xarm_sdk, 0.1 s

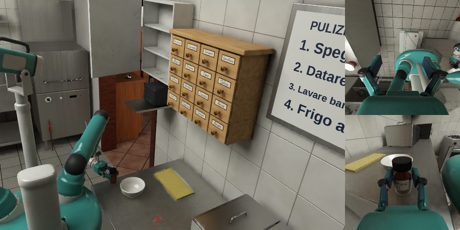R 81 -400 948, -94 -35 -1, -35 94 0, 46. L 415 197 1323, 0 0 -100, 0 -100 0, 96. Camera -1155 73 1943, 75 -52 -41, -54 -84 8
right.set_servo_cartesian([80.5, -400.0, 947.9, -163.9, -89.6, -175.7])
right.set_gripper_position(407)
left.set_servo_cartesian([414.7, 196.8, 1322.8, 180.0, 0.0, 0.0])
left.set_gripper_position(850)

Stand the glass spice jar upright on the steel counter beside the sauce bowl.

right.set_servo_cartesian([80.6, -400.5, 936.3, -166.2, -89.4, -173.4])
right.set_gripper_position(326)
left.set_servo_cartesian([414.6, 197.0, 1322.8, 180.0, 0.0, 0.0])
